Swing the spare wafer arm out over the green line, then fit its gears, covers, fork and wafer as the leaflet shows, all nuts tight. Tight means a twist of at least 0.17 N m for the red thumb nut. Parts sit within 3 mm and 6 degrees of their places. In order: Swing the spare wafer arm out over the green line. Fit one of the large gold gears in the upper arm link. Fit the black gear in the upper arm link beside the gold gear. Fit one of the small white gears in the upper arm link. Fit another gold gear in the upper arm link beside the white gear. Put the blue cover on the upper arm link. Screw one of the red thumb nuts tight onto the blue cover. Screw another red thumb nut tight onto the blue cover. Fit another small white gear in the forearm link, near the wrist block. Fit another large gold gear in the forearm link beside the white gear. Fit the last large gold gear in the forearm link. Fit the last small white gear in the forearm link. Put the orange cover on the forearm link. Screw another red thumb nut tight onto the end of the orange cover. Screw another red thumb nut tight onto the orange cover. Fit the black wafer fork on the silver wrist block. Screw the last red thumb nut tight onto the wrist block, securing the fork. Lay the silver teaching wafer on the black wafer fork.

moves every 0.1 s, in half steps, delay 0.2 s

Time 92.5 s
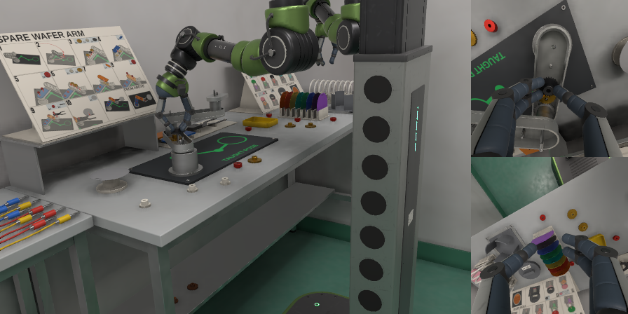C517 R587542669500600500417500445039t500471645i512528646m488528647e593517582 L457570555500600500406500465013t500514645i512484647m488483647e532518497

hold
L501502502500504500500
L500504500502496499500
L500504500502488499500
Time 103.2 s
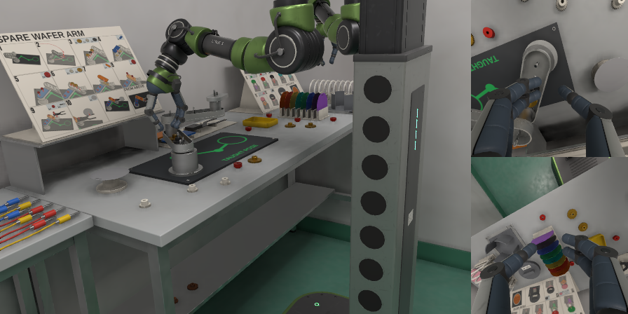C517 R587542669500600500417500445039t500471645i512528646m488528647e593517582 L452566537500600501417501444024t500522646i512480647m488480647e537517497

L477560350498456501500
L478564352498456501500
L478562359498458501500
L480560369498460501500
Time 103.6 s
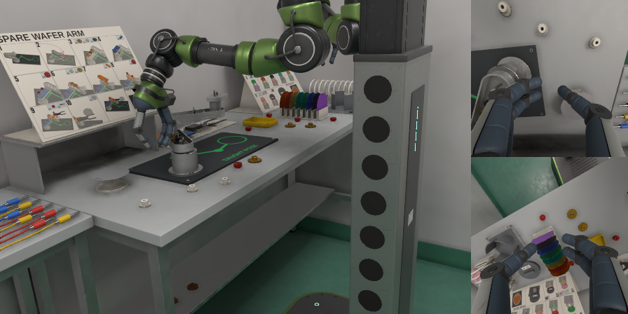C517 R587542669500600500417500445039t500471645i512528646m488528647e593517582 L448574513501600501433501426024t500522646i512480647m488480646e541517500

L483550389498466501500
L487540411498474501500
L490530435498480501500
L493520453498486501500
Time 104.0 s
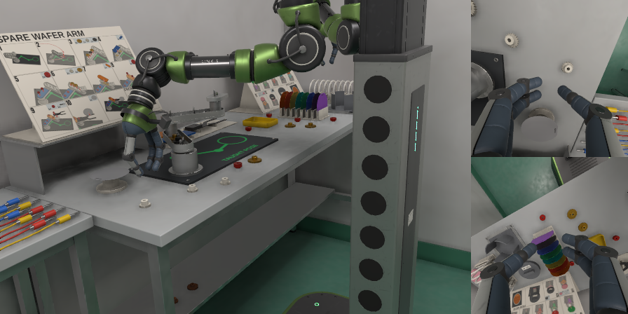C517 R587542669500600500417500445039t500471645i512528646m488528647e593517582 L444583494501600502450502413024t500522646i512480647m488480646e538517504

L497512471
L500506483498496501500
hold
L500502496
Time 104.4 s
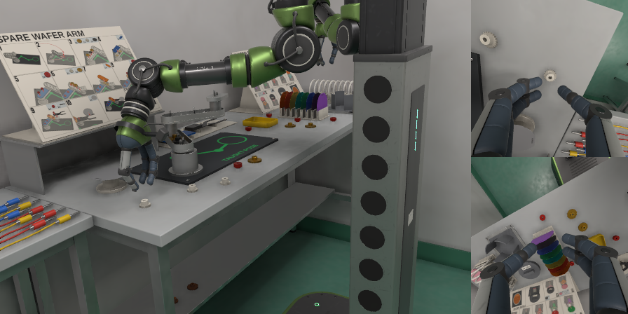C517 R587542669500600500417500445039t500471645i512528646m488528647e593517582 L443586486501600501457501410024t500522646i512480647m488480646e536518504

hold
hold
hold
hold
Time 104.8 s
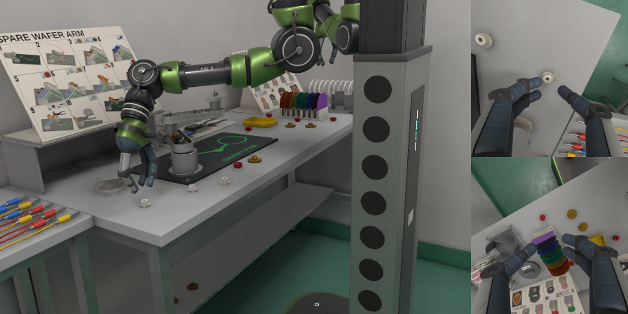C517 R587542669500600500417500445039t500471645i512528646m488528647e593517582 L443586486500600500457501410024t500522646i512480647m488480646e536518504

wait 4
L503500501
hold
hold
L502498499
hold
hold
L504512499i500499500m500499500
L506526500
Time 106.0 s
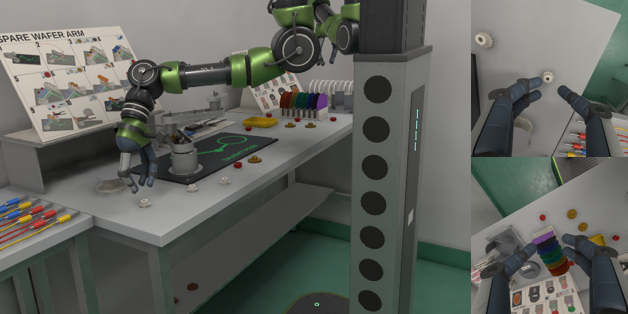C517 R587542669500600500417500445039t500471645i512528646m488528647e593517582 L443586486500600500457501410024t500522646i512480647m488480646e536518504

L506540500499500503500
L504544500
L502540499
L500534500500500500500
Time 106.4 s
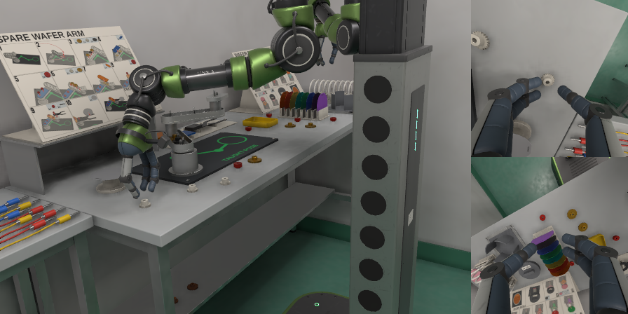C517 R587542669500600500417500445039t500471645i512528646m488528647e593517582 L444591486500600500457500410025t500522646i512479647m488480647e536518504

L500524500
L500518500
L502510499
hold
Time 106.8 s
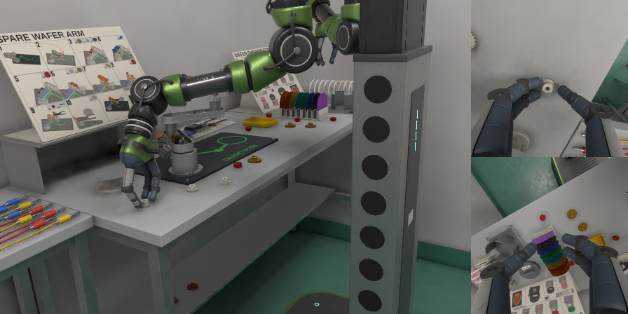C517 R587542669500600500417500445039t500471645i512528646m488528647e593517582 L444596486500600500457500410025t500522646i512479647m488480647e535518504

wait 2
Lt500494500i500506500m500505500
hold
Lt500494500i500506500m500505500
Lt500494500i500506500m500505500
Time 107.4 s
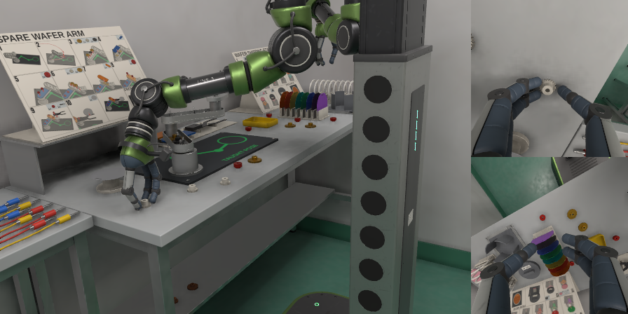C517 R587542669500600500417500445039t500471645i512528646m488528647e593517582 L444597486500600500457500410020t500519646i512482647m488481647e535518504

Lt500496500i500503500m500505500
Lt500499499i500501499m500505500
Lt500496498i500504498m500501499
Lt500492497i500506498m500503499
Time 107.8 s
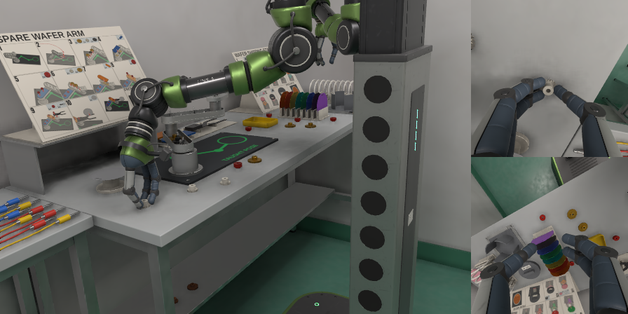C517 R587542669500600500417500445039t500471645i512528646m488528647e593517582 L444597486500600500457500410012t500515647i512485648m488486647e535518504

L502490499t500494498i500504499m500502499
L502472499t500494498i500504499
L504450511500504500500i500505498m500503498
L508430531502512499500
